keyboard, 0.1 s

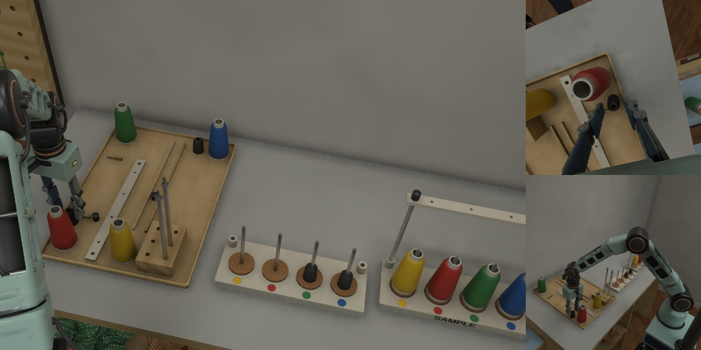R -380 970 811, 1 100 -1, -96 1 28, 43. Base. Camera 1028, 4 72 69, 100 -6 0

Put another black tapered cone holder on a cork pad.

-
